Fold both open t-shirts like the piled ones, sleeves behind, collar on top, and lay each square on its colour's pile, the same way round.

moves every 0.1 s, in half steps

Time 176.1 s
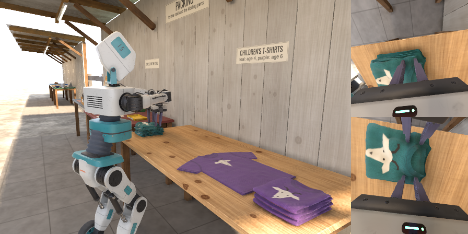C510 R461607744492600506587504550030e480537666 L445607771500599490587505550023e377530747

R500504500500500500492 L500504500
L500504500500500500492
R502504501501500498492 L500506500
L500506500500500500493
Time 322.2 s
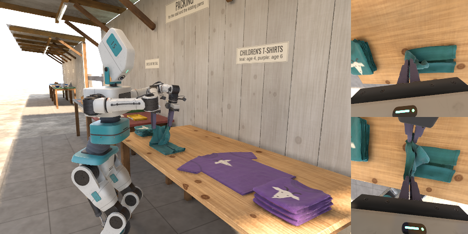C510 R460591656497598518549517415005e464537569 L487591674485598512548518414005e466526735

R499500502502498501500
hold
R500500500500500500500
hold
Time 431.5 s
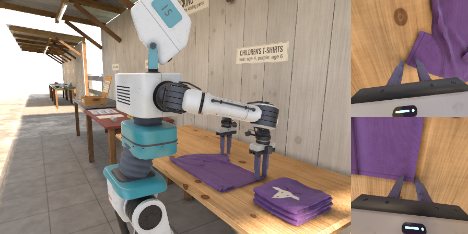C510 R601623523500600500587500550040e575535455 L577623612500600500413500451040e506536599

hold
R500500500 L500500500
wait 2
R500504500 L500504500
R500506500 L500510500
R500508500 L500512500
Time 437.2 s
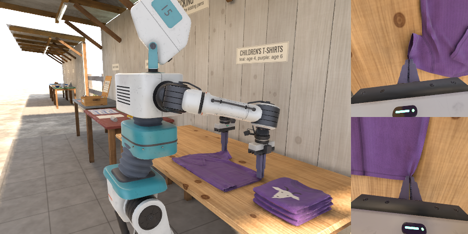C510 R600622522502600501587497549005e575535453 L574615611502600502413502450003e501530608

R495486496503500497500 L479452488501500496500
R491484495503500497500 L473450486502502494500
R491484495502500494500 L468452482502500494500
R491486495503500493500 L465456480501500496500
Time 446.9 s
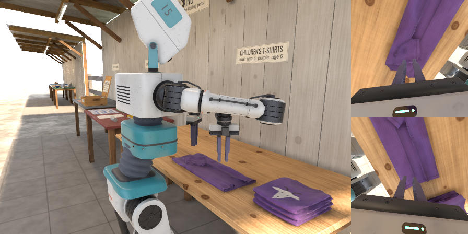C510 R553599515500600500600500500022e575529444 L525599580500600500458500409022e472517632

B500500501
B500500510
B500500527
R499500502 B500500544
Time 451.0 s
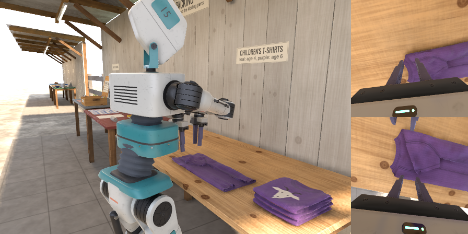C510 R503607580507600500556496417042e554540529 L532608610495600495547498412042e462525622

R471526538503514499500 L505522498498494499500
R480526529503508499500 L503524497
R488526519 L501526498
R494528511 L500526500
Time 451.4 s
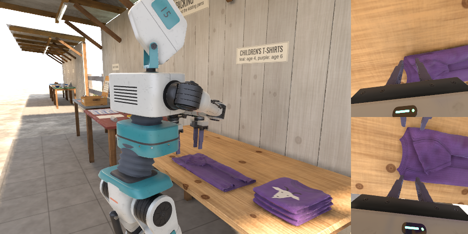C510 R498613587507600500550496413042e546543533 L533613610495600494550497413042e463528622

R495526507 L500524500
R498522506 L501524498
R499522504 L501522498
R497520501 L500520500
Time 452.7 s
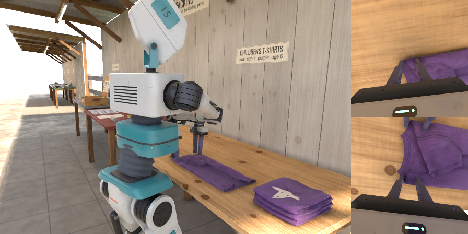C510 R497623588508600500549496413042e543547533 L532623610495600494550497413042e464533620

R498506499 L499514497
R500506500 L498514499
R499504502 L498512499
hold
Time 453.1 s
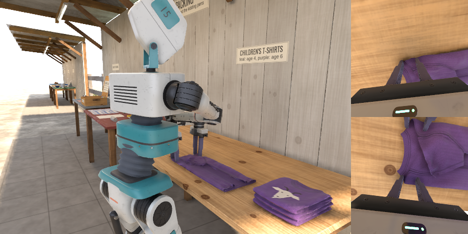C510 R497624588508600500549496413042e543547533 L532624609496600494550497413042e464534620

R500502500
R502504501
R502504501 L498506499
hold
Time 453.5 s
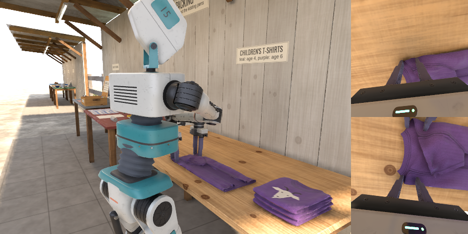C510 R497624588508600500549496413042e543548533 L532624609496600494550496413042e464534620

R500504500
hold
hold
R502504501
L498508499
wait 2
R502504501500500500492 L498508499499500502492
hold
L498506499
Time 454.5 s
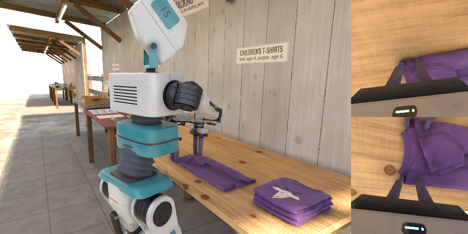C510 R497624588508600500549496413042e542548533 L532624609496600493550496413042e464534620

R502506501
R499506502501500503492 L497508501
R499504502 L497508503502500501492
R499504502500500500492
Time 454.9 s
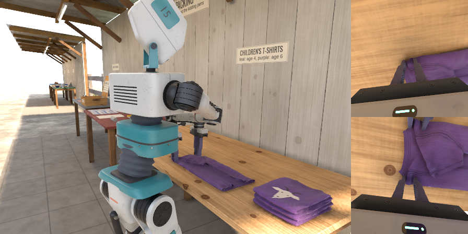C510 R497624588508600500549496413027e543548533 L533624609496600493549496413026e464534620

L495508502501498503492
R500506500502500501492
L497510503500500500492
R500506500500500500495
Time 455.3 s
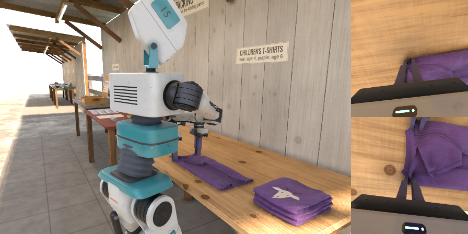C510 R497624588508600501549497413013e543548533 L533624609496600493550496413013e464534620

L495510502501500503494
R501506503500500500497
L497510501499500502497
hold
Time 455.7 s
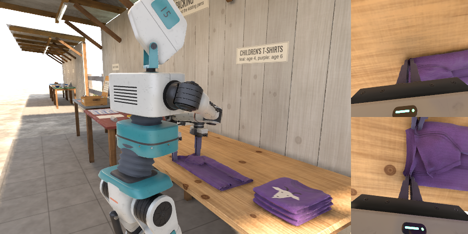C510 R497624588508600500549496413006e542547533 L532624609496600493550496413007e464534620

hold
R500506500499500502497
L497508501502500501497
hold
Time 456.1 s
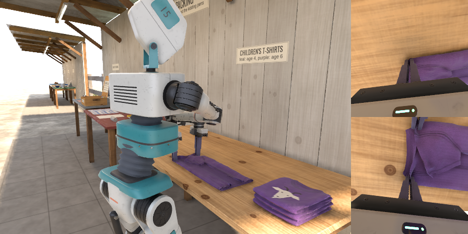C510 R497624588508600500549496413005e543548533 L532624609496600494550496413006e464534620

hold
hold
L497510501
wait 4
L497508501
hold
hold
L497510501
R500504500
hold
hold
R503494497504498501500 L499498497501500503500
R504482495506498502500 L500486496503500503500
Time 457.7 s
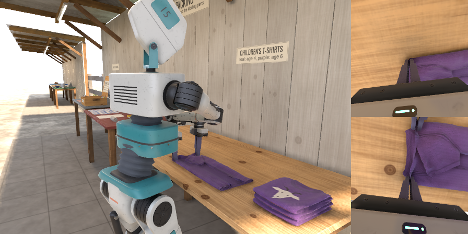C510 R498623588507600502550498413005e544547533 L532624609495600494550497414006e464534620

R505472491509500505500 L504476491505502504500
R508468486510500508500 L508468486507502505500
R509464482512500509500 L511462483511500506500
R512462479514498508500 L512462481512500509500
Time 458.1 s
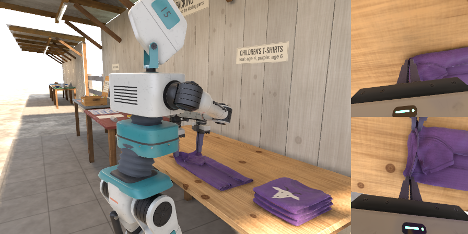C510 R499615584502599511550509414005e553546528 L534616605491600501549505413006e468529618

R513464477516498508500 L512462479512500509500
R513466477517500511500 L514466475511500506500
R514470475517500511500 L514470475512502507500
R514472473515500510500 L514472473512502507500
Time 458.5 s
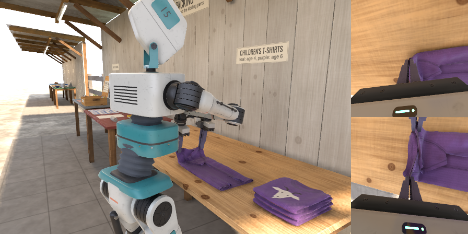C510 R502608579494597525549524416005e564545518 L537609600486598510548516414006e475525613

R515474472515498510500 L517472472512500507500
R518476470517498511500 L518474470512500507500
R519478467519500512500 L519476467514500508500
R517478466519500512500 L519478467514500508500
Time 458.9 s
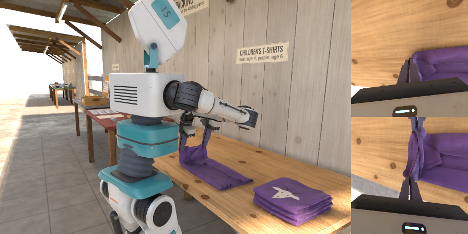C510 R507602572486591538547540421005e574546503 L541603593480596520547527416005e484521605

R516482470518498509500 L518482468512502507500
R514488473514498508500 L514486473511502506500
R512492479511500506500 L512492479509500505500
R508494486509500505500 L510494485506500502500
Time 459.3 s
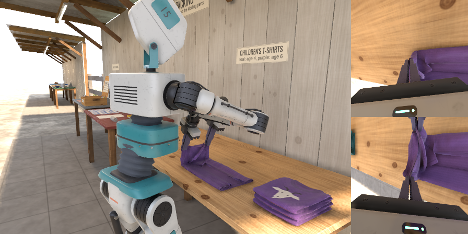C510 R510599566481586547545550426005e580547488 L544600587476593527545535418005e491521595

R505496493 L505498491504500501500
R501500498
hold
hold
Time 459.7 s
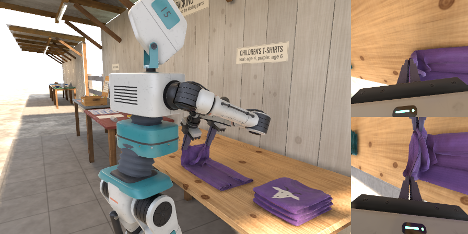C510 R510599566480585548544551427005e580547485 L545600587475593528545536418005e493521593

hold
L497500501
B500500498
L499500502 B500500497
R497500501 L499500502 B500500496
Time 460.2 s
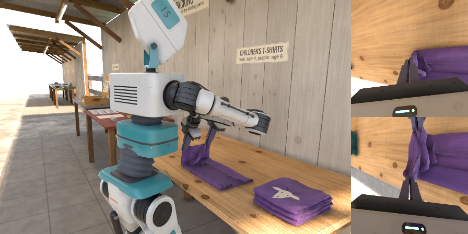C510 R510599566481585548544551426005e580547484 L545600587476593528545536418005e493521593

R497500503500498500500 L497500503500498500500 B500500496
R497500503 L496500505 B500500495
R497500503500498500500 L495500507500498500500 B500500493
R496500505 L495500507 B500500492
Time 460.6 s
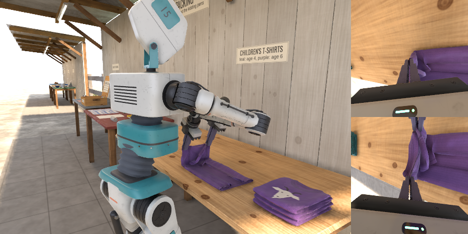C510 R510599565481586548544551426005e580547483 L545600586476593528544536418005e493520594

R494500504502498501500 L493500506500498500500 B500500491
R493500506502496501500 L490500509500496500500 B500500490
R492500505500496500500 L489500511500496500500 B500500490
R491500507500496500500 L489500513500496500500 B500500489
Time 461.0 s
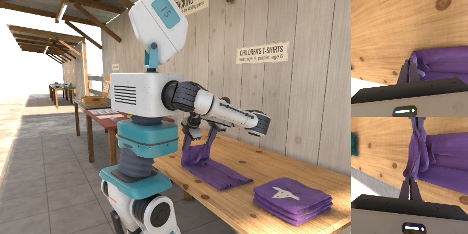C510 R511599565481585548543552426005e579548481 L546600586476593528544536418005e495520595

R491500507500496500500e499492513 L489500513500496500500 B500500487
R491500507500496500500 L487500512500496500500 B500500486
R490500509500494500500 L486500514500496500500 B500500486
R488500510499494502500 L485500518500494500500 B500500485
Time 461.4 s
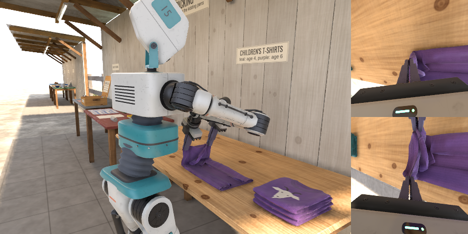C510 R511599565481585549543551426005e577547479 L547600585476593528543536417005e496520598

R488500510499494502500 L483500517499494502500 B500500484
R488500510500494500500 L483500517499494502500 B500500483
R485500511500494500500 L482500519500494500500 B500500483
R485500511502494501500 L481500521500494500500 B500500482
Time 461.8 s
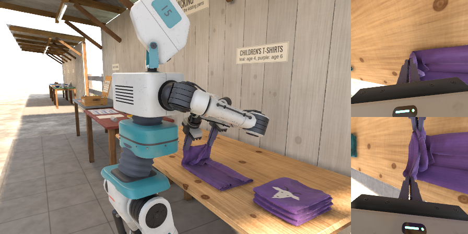C510 R512599564481586548542551425005e575547477 L547600584476593528543536417005e499519600

R485500511502494501500 L481500523500492500500 B500500481
R484500513500492500500 L479500522502492501500 B500500480
R484500513500492500500 L479500522502494501500 B500500480
R484500513500492500500 L478500524500492500500 B500500479
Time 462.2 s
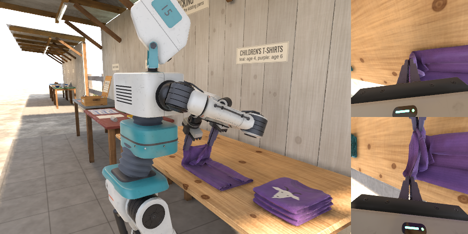C510 R512599564482585549542552425005e573547474 L547600584476593529542536417005e501519603

R482500514500492500500 L477500526500492500500 B500500479
R481500516500492500500 L477500526500492500500 B500500478
R481500516500492500500 L476500525500492500500 B500500478
R484498515502492501500 L475500527500492500500 B500500477
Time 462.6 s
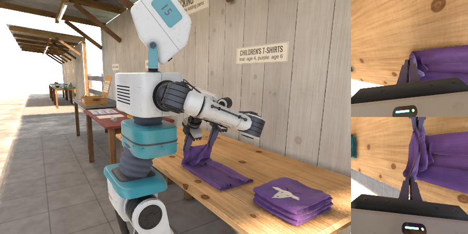C510 R512599564482586548542551425005e569547471 L548600584477593528542536417005e504518606

R482498514502490501500 L475500527499490502500 B500500477
R481500516500490500500 L475500527499490502500 B500500477
R480500518500492500500 L474500529502492501500 B500500476
R480500518500492500500e496494526 L473500531502492501500 B500500476
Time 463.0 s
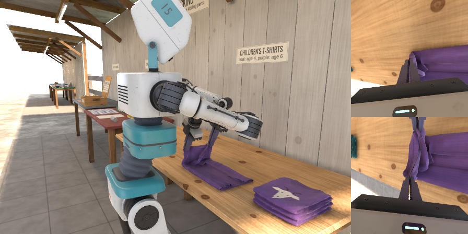C510 R512599564482585549541552425005e566548468 L548600583477593528542536416005e507517609

R479500516500490500500 L474500529500490500500 B500500476
R480500518500490500500 L474500529500490500500 B500500476
R478500517502490501500 L472500530500490500500 B500500476
R478500517502490501500 L472500530500490500500 B500500476
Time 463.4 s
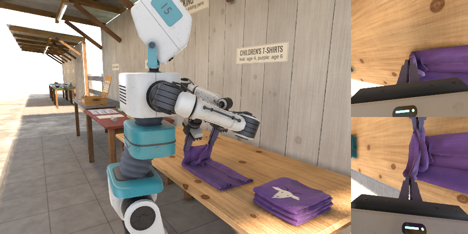C510 R512599564482585549542552425005e562547466 L548600583477593528542536417005e510517612

R478500517500490500500 L473500531500490500500 B500500475
R478500517500492500500 L473500531501492503500 B500500475
R481500516500492500500 L473500531501490503500 B500500476
R478500517500490500500 L472498530500490500500 B500500476
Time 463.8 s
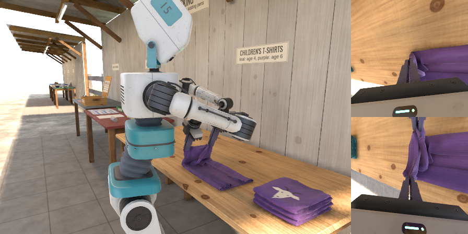C510 R513599564482585549541552425005e558547463 L548600583476593529541536417005e513517615

R480500518500490500500 L472498530500490500500 B500500476
R480500518500490500500 L474500529500490500500 B500500476
R480500518500490500500 L474500529500492500500 B500500477
R479500516502490501500 L474500529500492500500 B500500477
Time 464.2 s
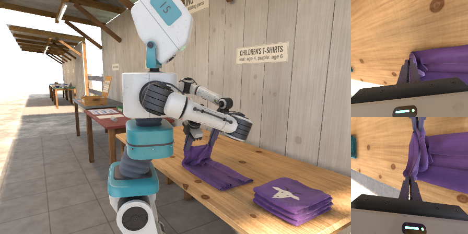C510 R513599564482586549542551425005e554547462 L548600583477593528541536416005e515516617

R479498516502492501500 L472500528500490500500 B500500477
R481500516500492500500 L474500529502490501500 B500500478
R480500518500490500500 L474500529502492501500 B500500478
R481500516500490500500 L474500529499492502500e473494526 B500500478
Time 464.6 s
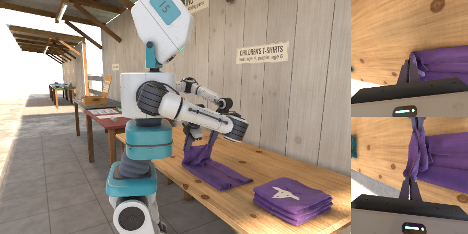C510 R513599564482585549542551425005e550547460 L548600583477593529542536417005e518516619

R481498516500492500500 L475500527499490502500e474490524 B500500479
R481500516500492500500e499496521 L476500525500490500500e474496522 B500500480
R481500516500492500500 L477500526500492500500 B500500481
R484498515500492500500 L477500526500492500500 B500500481
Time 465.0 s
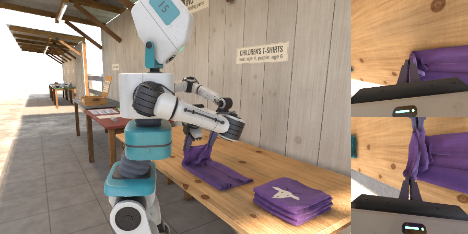C510 R512599564482586549542551425005e547546459 L548600584476593528542536417005e519515621

R484500513502492501500 L478502524502492501500 B500500481
R484500513502492501500 L479500522502494501500 B500500482
R484500513499492502500 L479500522500494500500 B500500483
R484500513500494500500 L481500523500492500500 B500500484
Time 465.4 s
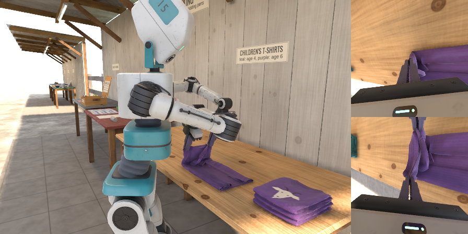C510 R512599564481585549542552425005e543546458 L548600584477593528542536417005e521515622

R484500513500494500500 L481500523500492500500 B500500485
R485500511500494500500 L481500521500494500500 B500500486
R488500510500494500500 L482500519500494500500 B500500486
R488500510500494500500 L483500517502494501500 B500500487
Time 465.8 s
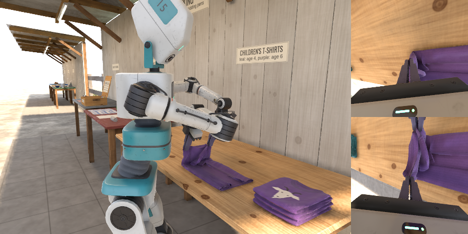C510 R512599564482585549542551425005e540546458 L547600584476593528543536417005e521516624

R489500511500494500500 L485498516502496501500 B500500488
R490500509500494500500 L485498516500496500500 B500500489
R488500508 L485500516500494500500 B500500490
R488500508502496501500 L488500515 B500500491
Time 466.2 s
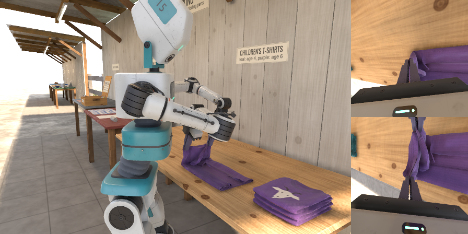C510 R511599565482586548543551425005e538546458 L547600585476593528543536417005e521516625

R491500507502496501500 L489500513500496500500 B500500492
R493500506500496500500 L489500511500496500500 B500500493
R493500506500496500500 L492500510 B500500495
R493500506 L493500508500498500500 B500500496
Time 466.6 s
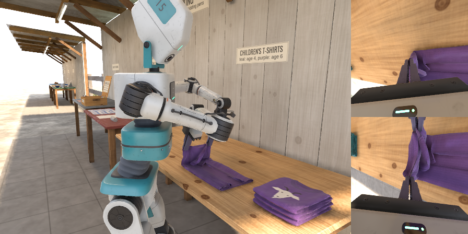C510 R511599565481585548543552426005e537546458 L546600585476593528543536417005e521516626

R494500504500498500500 L493500506 B500500496
R497500503 L496500505500498500500 B500500497
R497500501500498500500 L496500505
R497500501 L496500505500498500500
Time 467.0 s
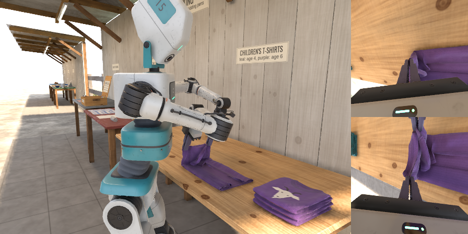C510 R511599565481585548544551426005e536546459 L546600586476593528544536418005e520517626

R497498503 L497500503
hold
hold
hold
hold
